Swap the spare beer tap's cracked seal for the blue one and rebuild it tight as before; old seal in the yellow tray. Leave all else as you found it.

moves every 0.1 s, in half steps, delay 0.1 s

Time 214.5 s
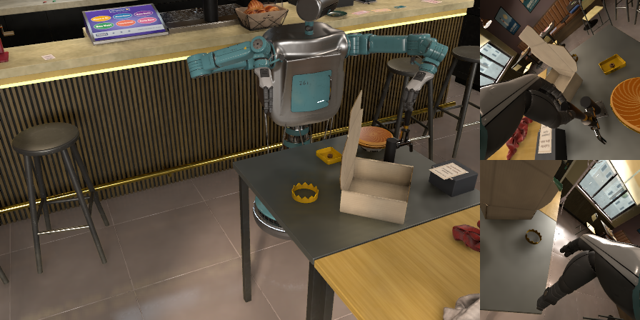C530 R516684671500600500506500400096t515488623i521606624m504606625e448660716 L655690669500600499571501570020t526471624i523432626m505439624e685655754

L500492500t496509500i500492500m500488500
L500476500t492516501i500488500m500481501
L498456510t490516501i500487500m501482501
L493440525t493510500i500493499m501490500
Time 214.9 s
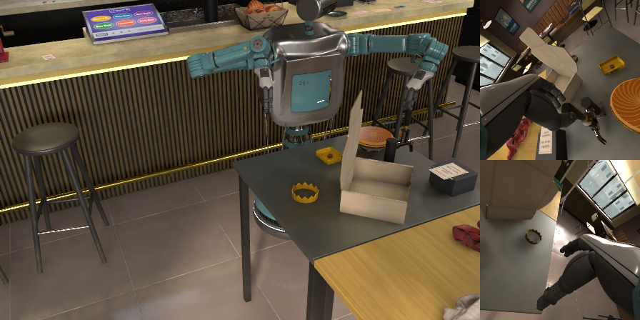C530 R516684671500600500507500400096t515488623i521606624m504606625e448660716 L655688669500600499571501570037t524478624i523424626m505428625e684654753

L490440547t495505500i500499500
L486456569e529476554
L485474572t498501500
L488486555
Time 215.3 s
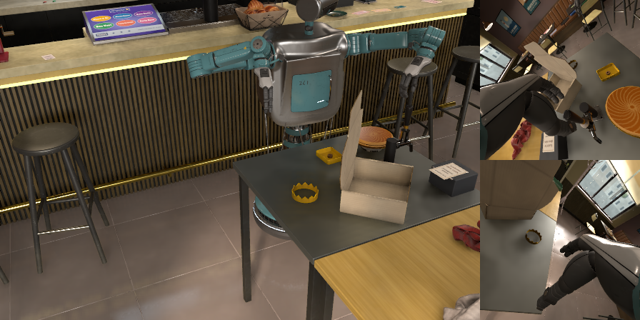C530 R516684671500600500507500400096t515488623i521606624m504606625e448659716 L653676680501600499571500570056t516489624i523418626m506418625e689648763

L492494531502500502500
hold
hold
hold
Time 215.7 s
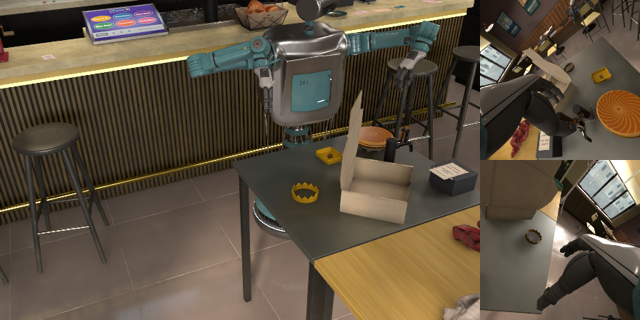C530 R516684671500600500507500400096t515488623i521606624m504606625e448659716 L651675686500600499571501571055t515488624i523419626m506418625e691649766

L500500500
hold
hold
hold
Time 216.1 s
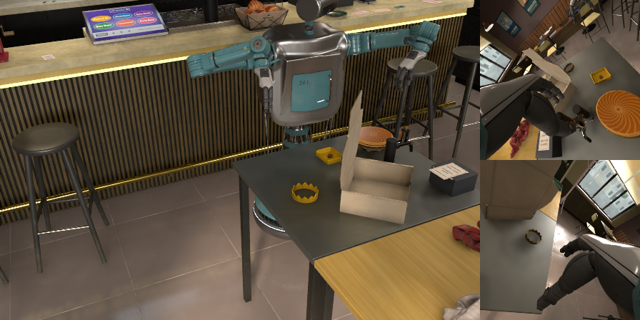C530 R516684671500600500507500400096t515488623i521606624m504606625e448659716 L651675686500600499571501570055t515488624i523419626m506418625e691649766

hold
hold
hold
hold
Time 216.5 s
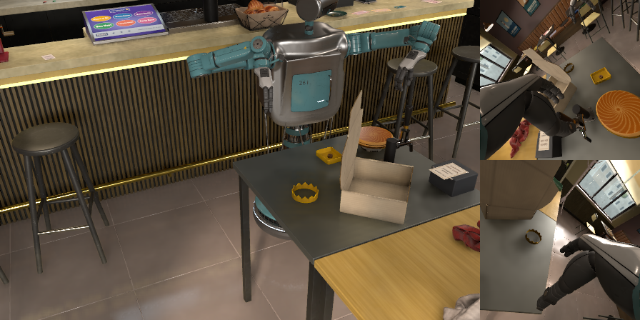C530 R516684671500600500507500400096t515488623i521606624m504606625e448659716 L651675686500600499571501570055t515488624i523419626m506418625e691649766

done
